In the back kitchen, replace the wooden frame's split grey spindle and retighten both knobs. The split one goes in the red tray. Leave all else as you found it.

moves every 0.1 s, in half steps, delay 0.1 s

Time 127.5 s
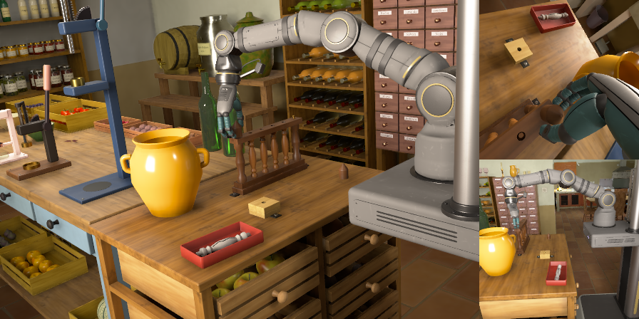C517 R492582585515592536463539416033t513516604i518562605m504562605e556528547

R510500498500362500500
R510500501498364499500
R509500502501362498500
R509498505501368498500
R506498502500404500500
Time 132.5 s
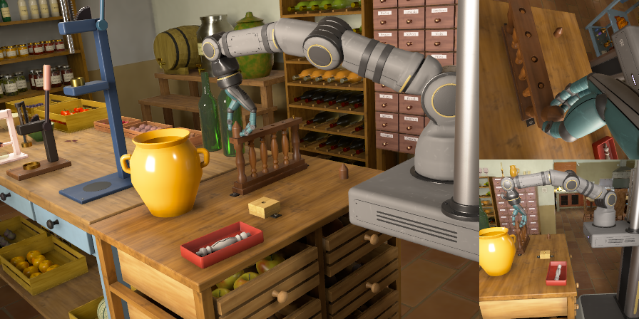C517 R493583585465592518583539460022t513522604i518556605m503556605e546530533

Rt503515495i499489496
hold
Rt503516495m501495498
Rt502514496i499491497
Rt501505499i500497499m500499499
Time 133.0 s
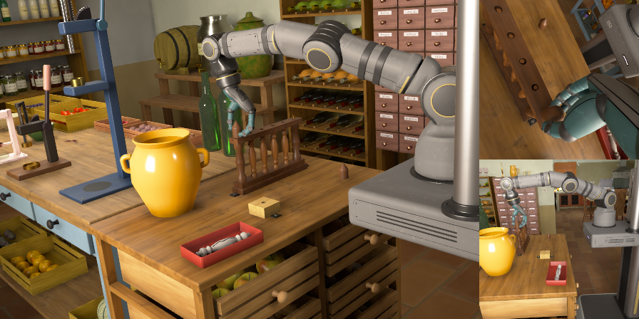C517 R493583585465592519582539458021t513522604i518556605m503556605e546531534

Rt500499500i500501500m500501500
R502498501500496500500t500498500i500501500m500501500
R502498501500492500500t500498500i500502500m500502500
R502498501499480502500t500498500i500502500m500503500
R503498503497462500500t500496500i500504500m500504500
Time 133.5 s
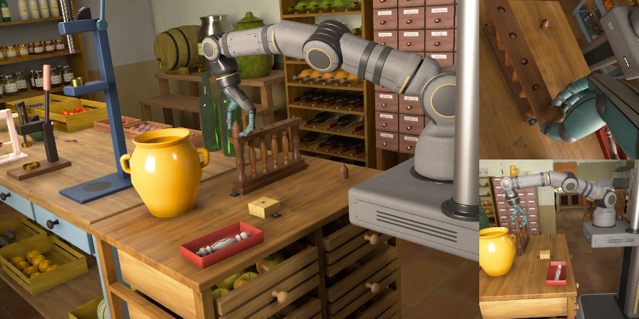C517 R493583585464592517584539462027t513520604i518559605m503558605e546530534

R503498505498428499500t500497500i500503500
R502498507500394500500
R501498508500372500500
R499498507500364500500m500501500
R498498509500362500500
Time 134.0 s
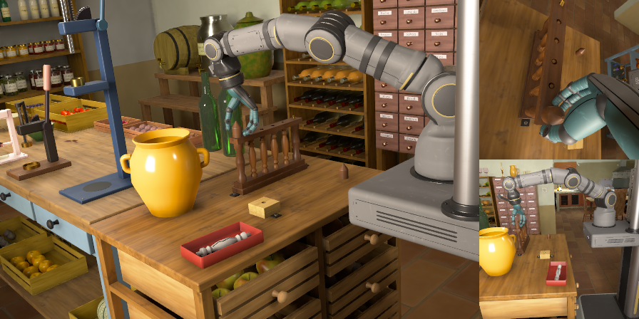C517 R493583585463592487587539530032t513517604i518562605m503561605e547524530

R496498507500362500500
R495498506500362500500
R496498505500362500500
R493498502500362500500
R493498502500364500500
